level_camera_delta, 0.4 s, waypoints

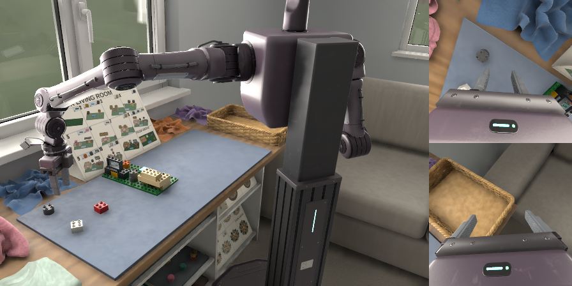R 391 525 1608, -7 74 67, 99 -1 11, 110. L -469 605 986, 0 100 0, 12 0 99, 49. Base. Camera 683, 1 41 91, 100 -3 0

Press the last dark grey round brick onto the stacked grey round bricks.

R500500500500500500500 L471520455500489501500 B500500500
